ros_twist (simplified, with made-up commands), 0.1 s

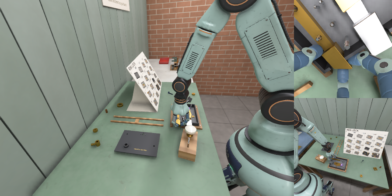R 299 -136 26, -1 -7 -100, -40 92 -6, 32, tips 0 -42 146, 14 8 146, -13 7 147. Base. Camera 336 460 524, 20 -85 -49, -98 -19 -6

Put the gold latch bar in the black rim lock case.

twist: {linear: {x: 0.000, y: 0.000, z: 0.000}, angular: {x: 0.00, y: 0.00, z: 0.00}}
gripper: {position: 0.080}
thumb: {thumb_x: 0.000, thumb_y: -0.085, thumb_z: -0.001}
index: {index_x: 0.145, index_y: 0.083, index_z: -0.014}
middle: {middle_x: -0.169, middle_y: 0.096, middle_z: -0.012}
cmd_vel: {linear: {x: 0.000, y: 0.000}, angular: {z: 0.00}}
